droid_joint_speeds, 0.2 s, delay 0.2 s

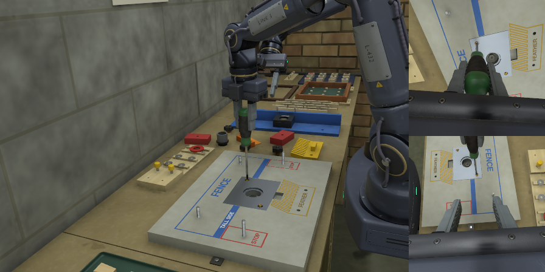R joints 3 16 12 101 22 62 88, 430 -76 232, 0 67 -74, 100 0 -1, 48. L joints -35 24 -14 97 -13 68 99, 428 94 189, -1 -1 -100, -95 31 0, 29. Torso joints 521. Base. Camera 140 957 503, 40 -85 -35, -91 -41 -6

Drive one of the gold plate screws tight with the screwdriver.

[0.00, 0.00, 0.00, -0.01, 0.00, 0.00, 0.00, 0.56, 0.31, 0.00, 0.39, -0.03, -0.15, 0.06, -1.87, 1.00, -0.001, 0.000, 0.000, 0.00]
